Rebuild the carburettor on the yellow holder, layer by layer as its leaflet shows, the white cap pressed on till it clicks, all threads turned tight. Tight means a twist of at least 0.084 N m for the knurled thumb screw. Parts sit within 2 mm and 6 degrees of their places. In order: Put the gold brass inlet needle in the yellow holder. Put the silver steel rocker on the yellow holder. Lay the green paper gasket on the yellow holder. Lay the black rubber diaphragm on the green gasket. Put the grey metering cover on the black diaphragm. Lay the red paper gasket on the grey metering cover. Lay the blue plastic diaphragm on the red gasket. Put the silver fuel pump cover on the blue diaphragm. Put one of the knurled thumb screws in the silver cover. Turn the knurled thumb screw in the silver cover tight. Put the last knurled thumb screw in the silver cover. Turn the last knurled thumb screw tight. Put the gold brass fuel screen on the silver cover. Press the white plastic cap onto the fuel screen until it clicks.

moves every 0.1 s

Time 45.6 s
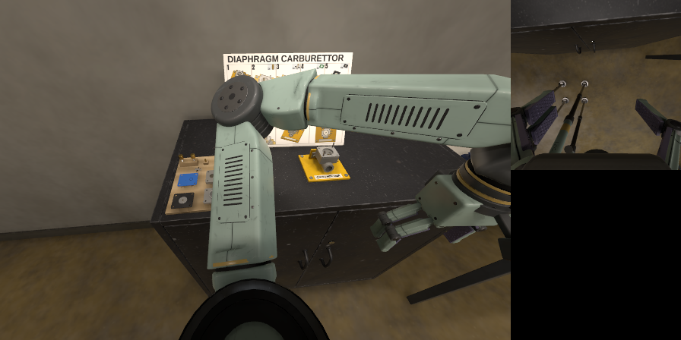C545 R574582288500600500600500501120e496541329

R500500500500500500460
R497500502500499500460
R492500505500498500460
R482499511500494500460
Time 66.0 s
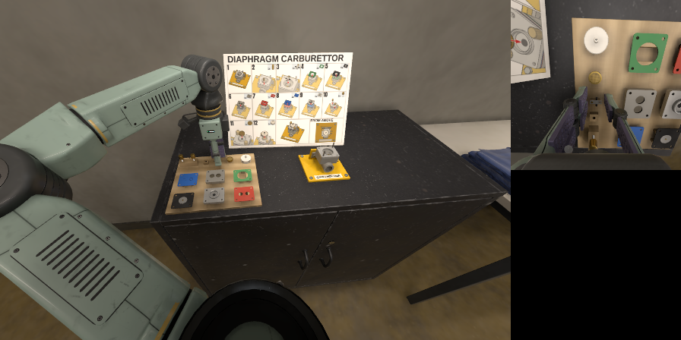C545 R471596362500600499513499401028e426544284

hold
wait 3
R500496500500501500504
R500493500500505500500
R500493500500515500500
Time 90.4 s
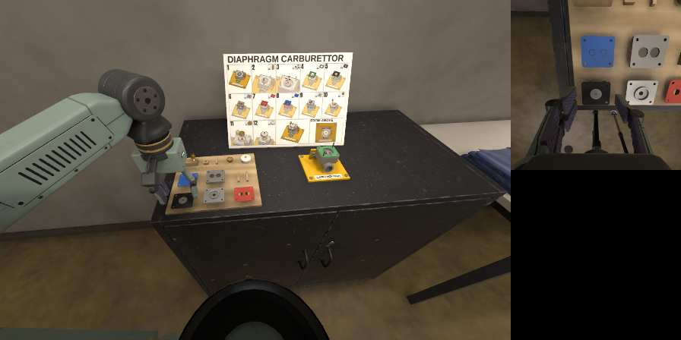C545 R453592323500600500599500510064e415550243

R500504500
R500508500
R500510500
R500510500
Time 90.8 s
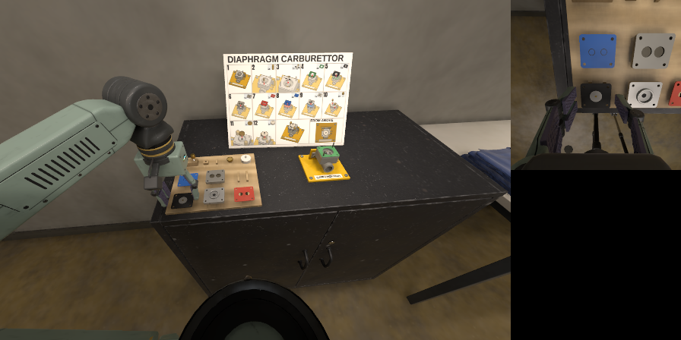C545 R453595323500600500599500510064e414551243

R500509500
R500507500
R500504500
hold
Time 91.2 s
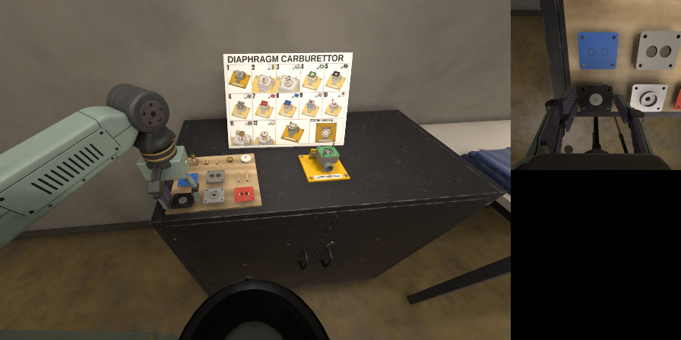C545 R453597323500600500599500510064e414553243

hold
R500500500500500500487
hold
hold
hold
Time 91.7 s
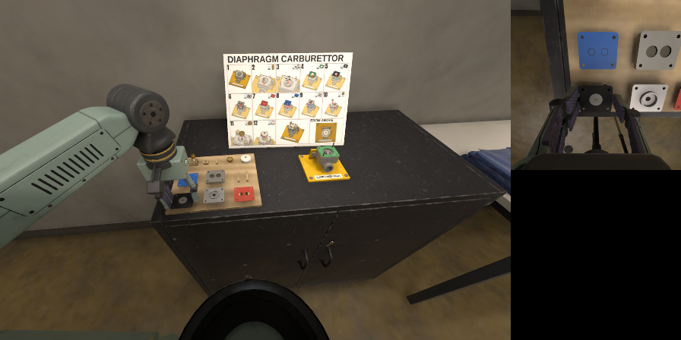C545 R453597323500600500599500510054e414553243

hold
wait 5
R500494500
R501487500
R503475501
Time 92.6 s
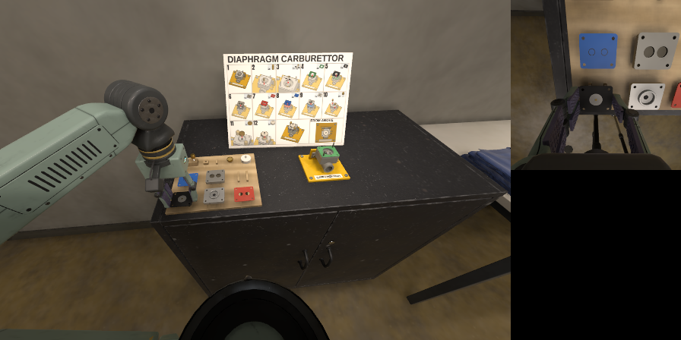C545 R453595323500600500599500510053e414552243

R507467503
R521469508e509475517
R538477513
R549486517
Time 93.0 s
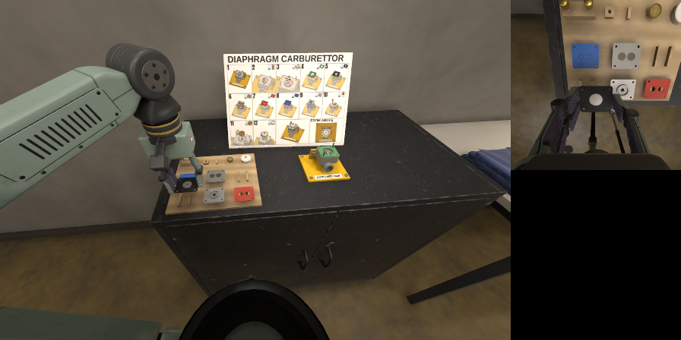C545 R461583326500600500599500510053e417543250

R552492518e508493548
R551494518e510496550
R551495518e516489546
R551494518e521484543
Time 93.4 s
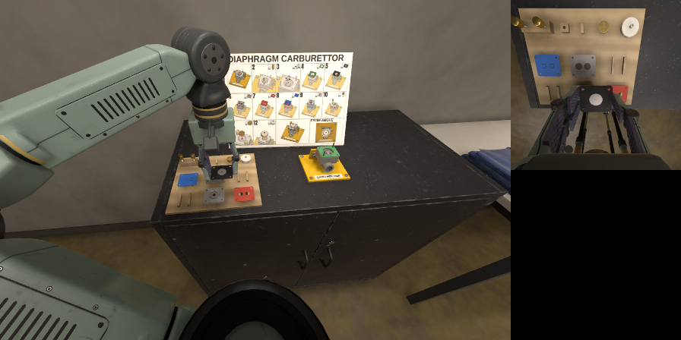C545 R482580333500600500599500510053e422538269

R553494518e522494550
R553495518e525497551
R552495518e527501551
R553494518e531502550
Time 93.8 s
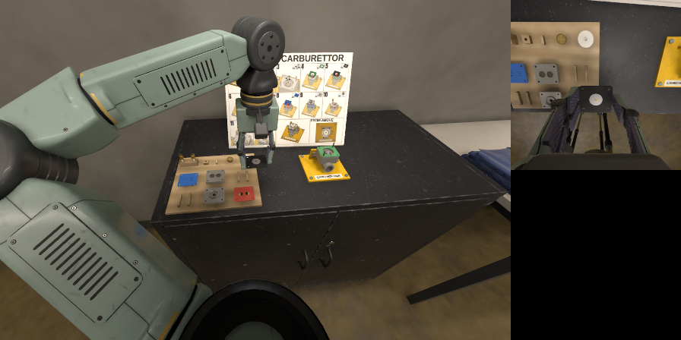C545 R504577340500600500599500510053e433536289

R552495518500501500500
R551495518e538500542
R552494518e539504541
R552494518501500499500
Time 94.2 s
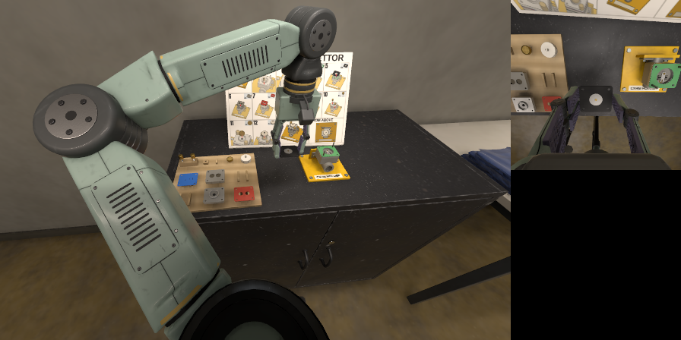C545 R526575348499600499600501510053e448536308

R552494518
R551494518
R550496518
R542504515
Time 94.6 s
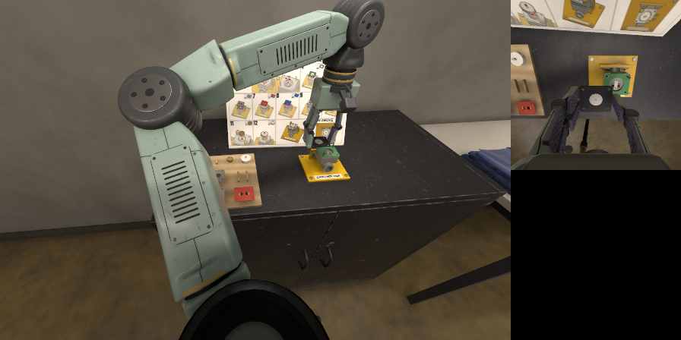C545 R547573355500600499600501510053e468534319

R530511511
R516515506
R505514502
R500510500
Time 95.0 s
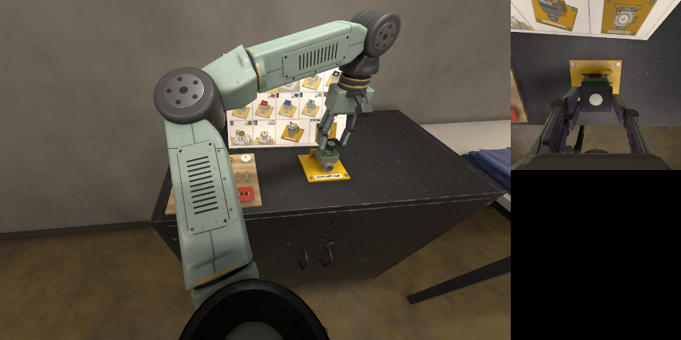C545 R556578358500600499600500510053e475536323

R499505501
R499502501
hold
hold
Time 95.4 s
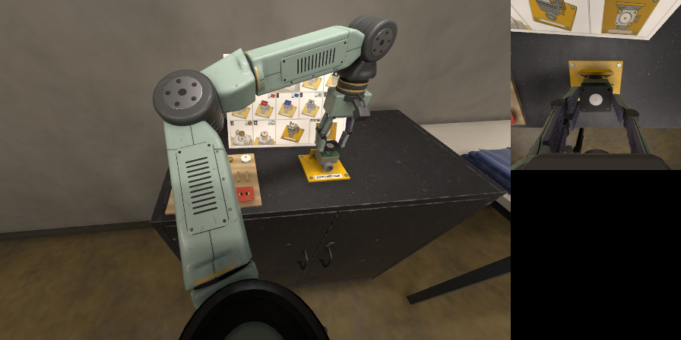C545 R555579358500600500600500510053e474537323

hold
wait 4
R500501499498501500500
hold
R500502500
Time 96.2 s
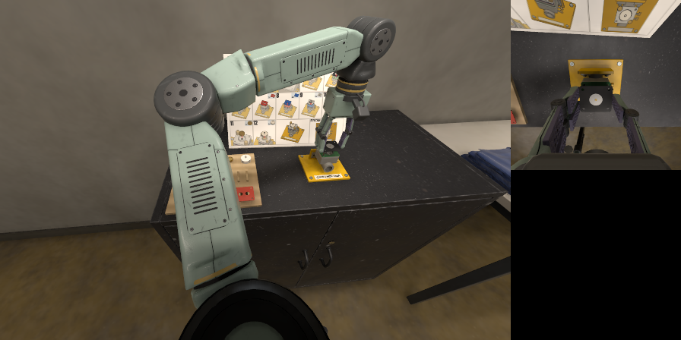C545 R555579358500600498600500509053e474537324

R500502500
R500502500
R500503500
R500506500
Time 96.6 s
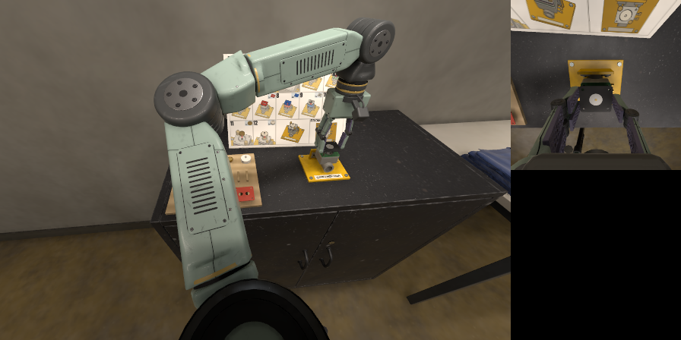C545 R555580358500600498600500509054e474538324

R500500500
hold
hold
hold
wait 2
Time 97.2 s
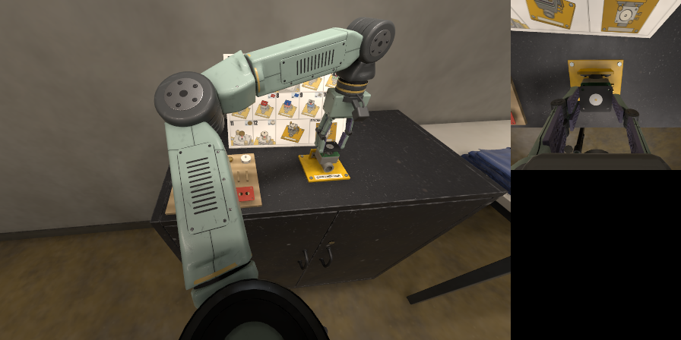C545 R555580358500600498600500509053e474538324

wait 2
R500500500501499500500
hold
R500501500
R500502500
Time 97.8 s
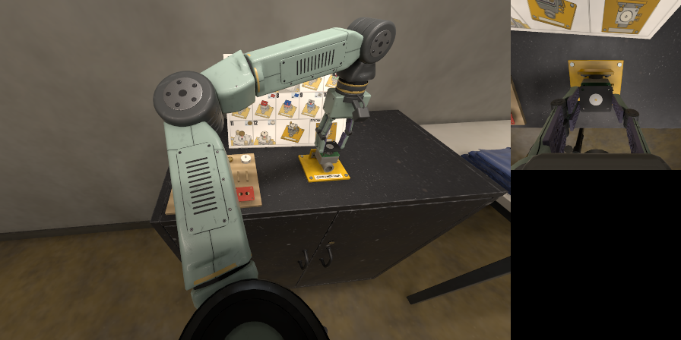C545 R555580358500600499600500510053e474537324

R500502500
R500502500
R500502500
R500503500
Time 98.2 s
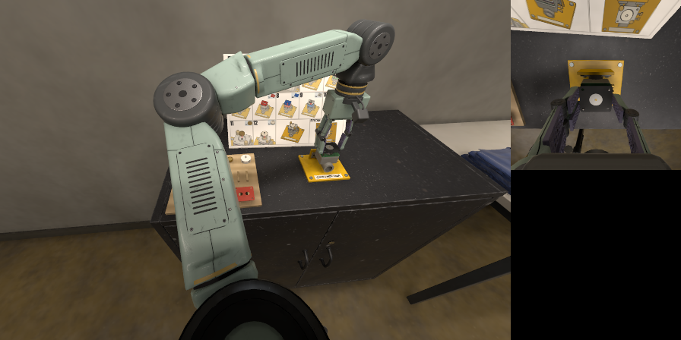C545 R555581358500600499600500510053e474538324

R500504500
R500504500
R500504500
R500504500
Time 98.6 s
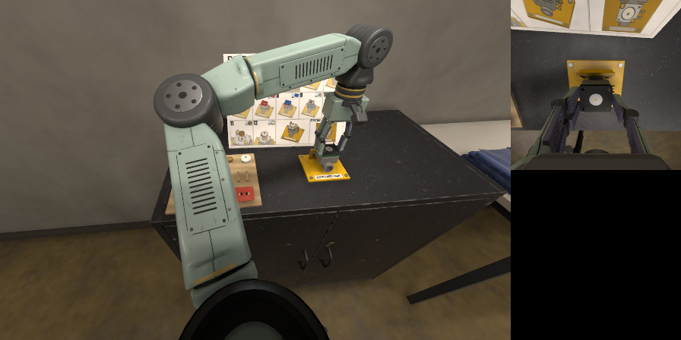C545 R555582358500600499600500510053e474539324

R500503500
R500502500
R500502500
hold
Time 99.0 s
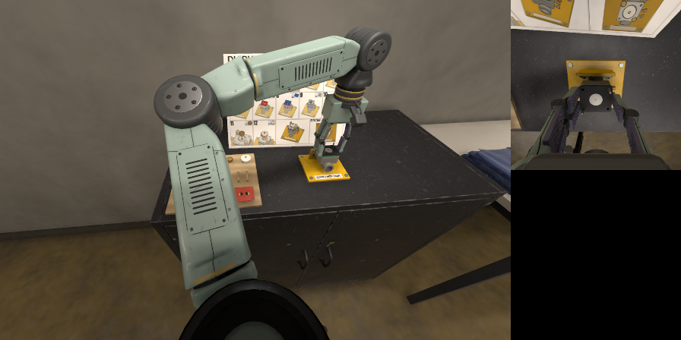C545 R555583358500600499600500510053e474539324

hold
R500500500500500500507
hold
hold
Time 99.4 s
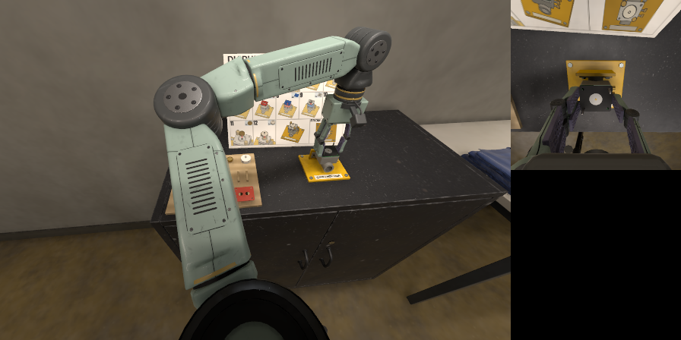C545 R555583358500600499600500510057e473539324

hold
hold
hold
R500494500
R499487500
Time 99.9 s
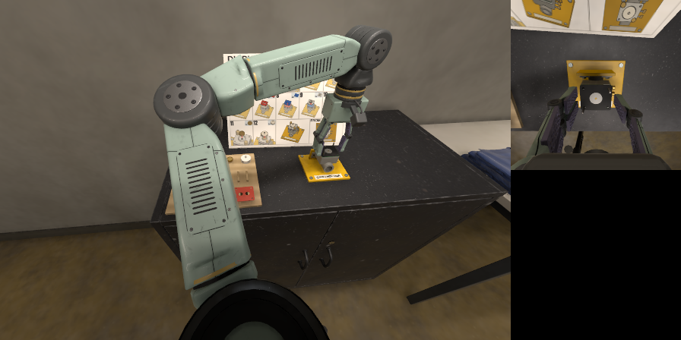C545 R555582358500600499600500510061e474539324

R495478499
R487474497500500500503
R471482495
R456495493
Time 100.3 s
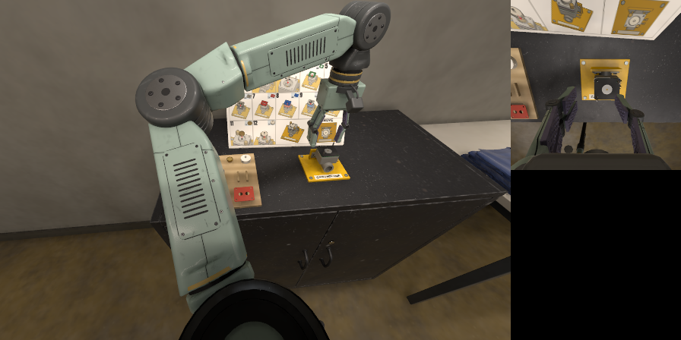C545 R547574357500600499600500510064e470535321

R448504492
R447506491
R447506490e456507474
R447506490
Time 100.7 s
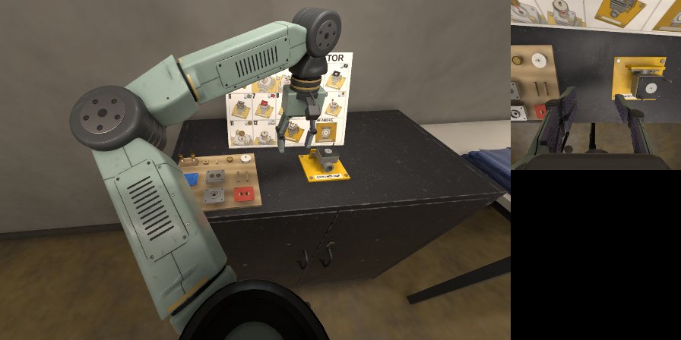C545 R525576353501600500600499510064e451538312

R448506491500500501500
R447507492
R446507491
R448506491
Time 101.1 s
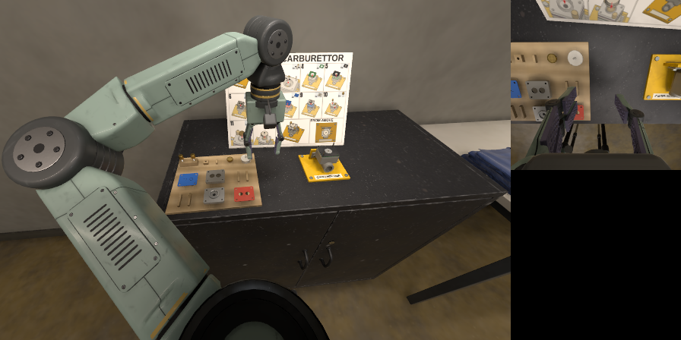C545 R504579349500600500600500510064e436544300

R448506491e470510465
R448506491e474499458
R447506490e477499457
R448507491e480507463
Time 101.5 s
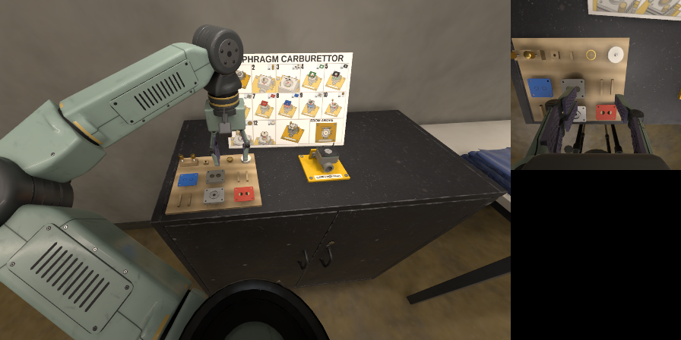C545 R482581345500600500600500510064e424546284

R459513493e484508470
R470519495e490499473
R485518497e495496482
R495514500500499500500e498500493
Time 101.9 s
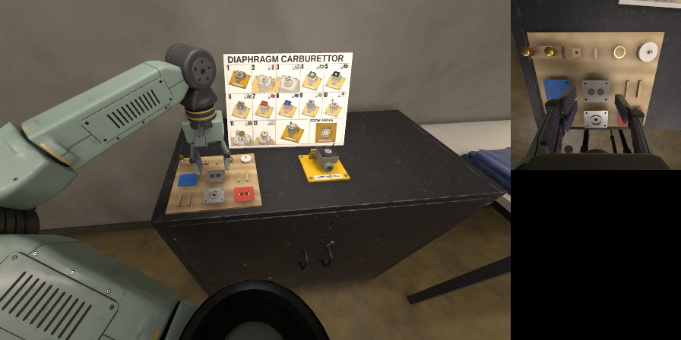C545 R471588343500600500600500510064e419547273

R500510501
R500506500
hold
R500500500
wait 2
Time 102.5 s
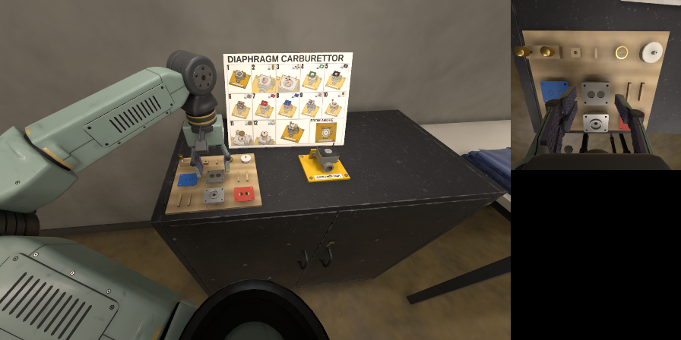C545 R471590344500600500599500510064e419548272

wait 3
R500504500
R500508500
R500511500
R500510500
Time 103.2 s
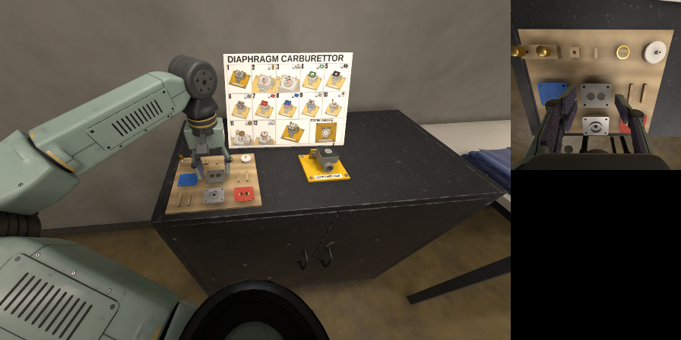C545 R472593344500600500599500510064e419549273

R500509500
R500506500
R500504500
hold
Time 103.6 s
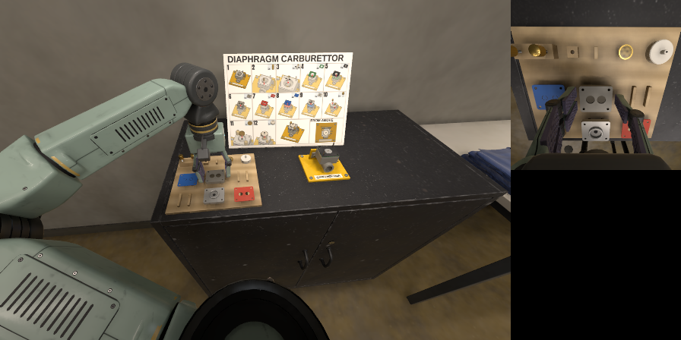C545 R472595344500600500599500510064e418551273

R500501500
R500500500500500500487
hold
hold
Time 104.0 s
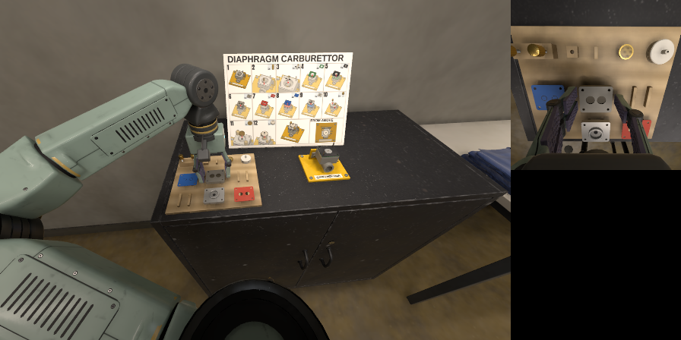C545 R472596344500600500599500510059e418551273

hold
hold
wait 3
R500494500
R501487500
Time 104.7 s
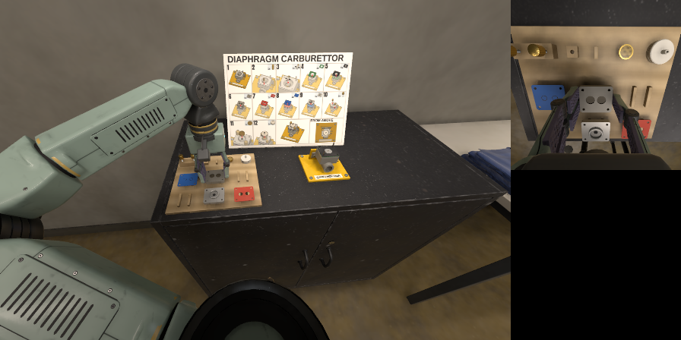C545 R471595343500600500599500510054e418551272

R503475500
R508467501
R524470504
R540478507
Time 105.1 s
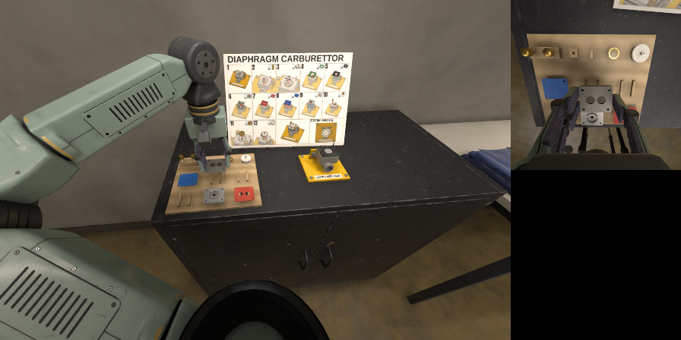C545 R476584344501600500599499511054e421545276

R551486509500501501500e523478531
R553490509e525480532
R553492509e527483532
R554492510e527495538
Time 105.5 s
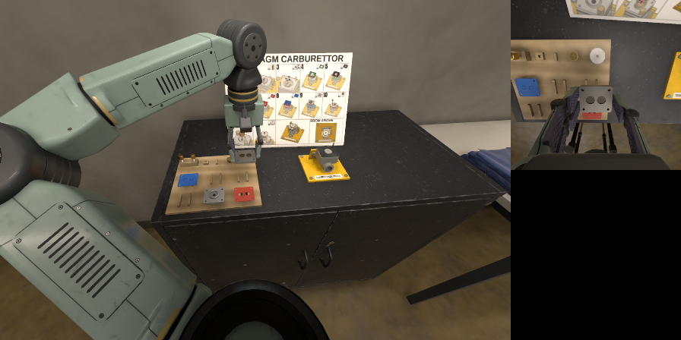C545 R497579348499600500600501510054e432537289

R554492510e529502541
R553492510
R554492509
R553492509e537502536
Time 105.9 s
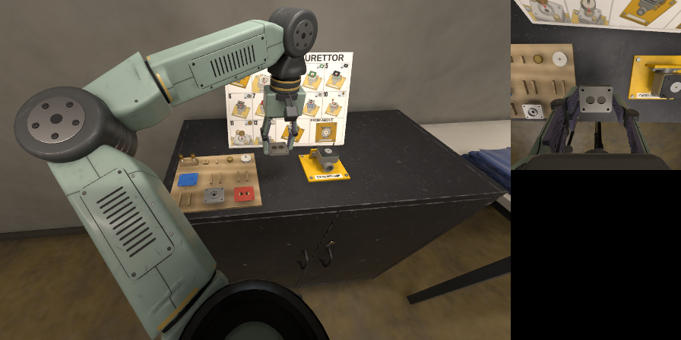C545 R519575352499600499600501510054e446535305

R554492509e540504535
R553493510
R554492509
R552493509
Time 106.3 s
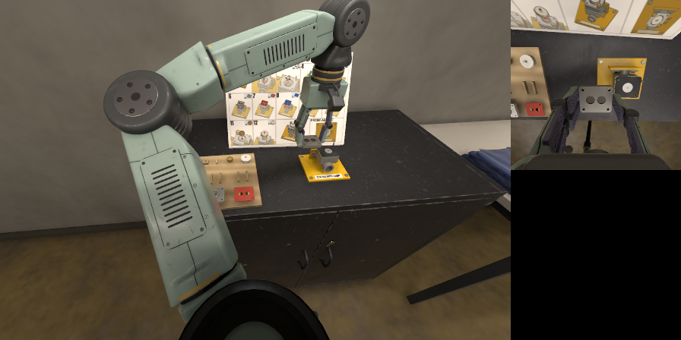C545 R542572356499600499600501510054e464534317

R542502508
R532510506
R516514503
R505513501
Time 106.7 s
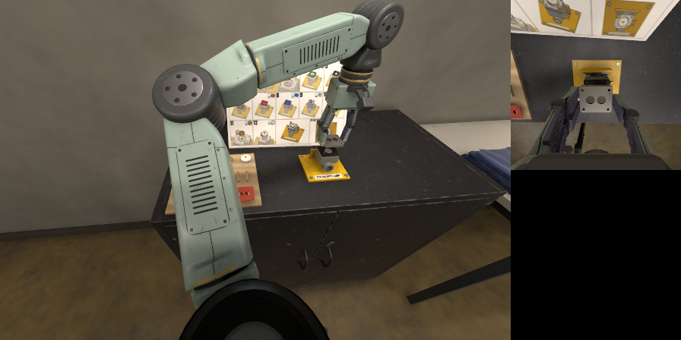C545 R555575358499600500600501510054e475535323

R500510500
R500505500
R500502500
hold
